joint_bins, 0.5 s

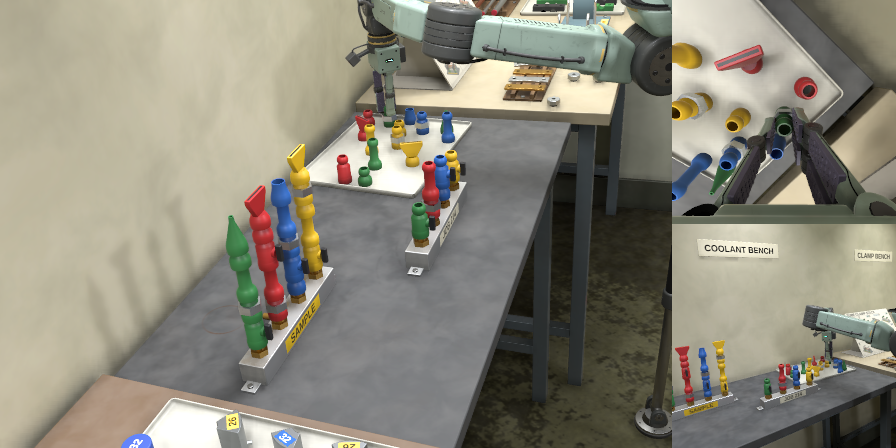R joints -11 104 97 81 75 86 -92, 737 -294 34, 0 0 -100, 39 -92 0, 20. Torso joints 619. Base. Camera 540 1376 717, 18 -84 -50, -98 -14 -12

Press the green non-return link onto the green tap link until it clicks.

113 139 117 138 119 137 133 0 128 128 128 128
